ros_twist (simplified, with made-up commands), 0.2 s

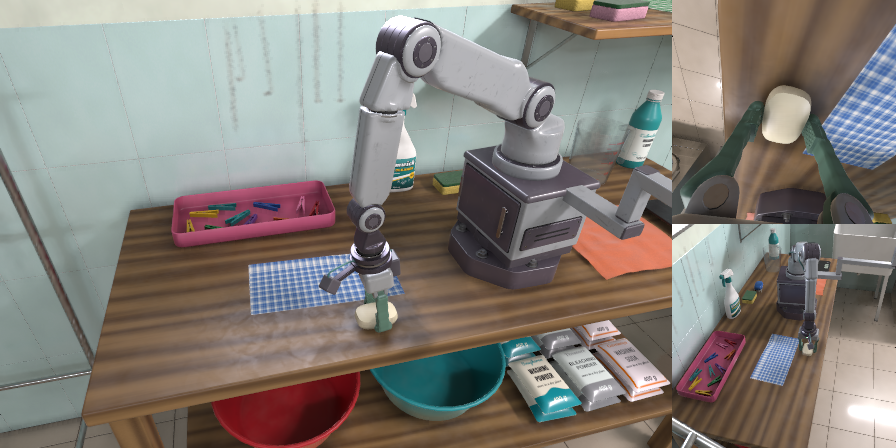R 340 88 23, -13 2 -99, -9 -100 0, 49. Camera 607 623 622, -27 -78 -57, -94 33 0

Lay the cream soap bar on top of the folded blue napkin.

twist: {linear: {x: 0.004, y: -0.002, z: 0.020}, angular: {x: 0.00, y: 0.00, z: 0.00}}
gripper: {position: 0.040}
